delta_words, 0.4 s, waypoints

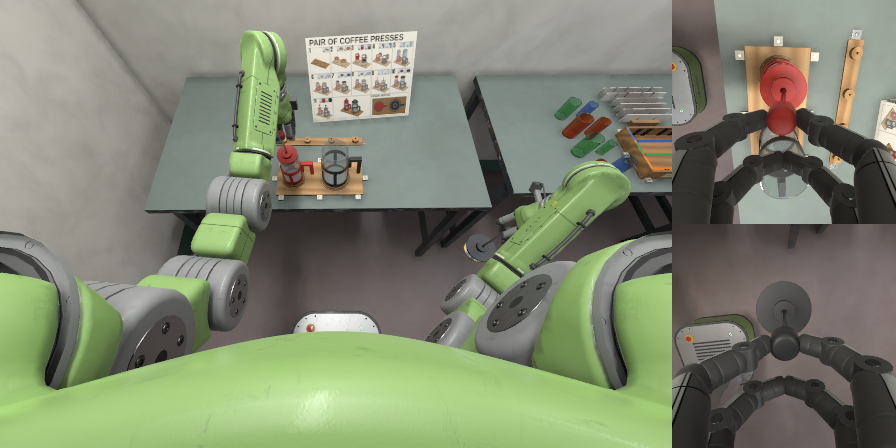R 471 661 258, 0 100 1, 100 0 -8, 17, tips 19 -15 145, 18 18 146, -18 4 141, -18 -5 140. L -146 594 556, 1 99 13, -1 -13 99, 17, tips 20 14 146, 18 -19 146, -18 -5 142, -18 4 142. Base. Head 0 66. Camera 867, 0 91 41, 100 0 0

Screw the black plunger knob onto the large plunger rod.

R away 1 close 15t499537476i499447456m500462468r500538469 L down 5 away 21 tipnear 8 close 15t499465479i495550464m500535474r500465473 B500500500 E500500
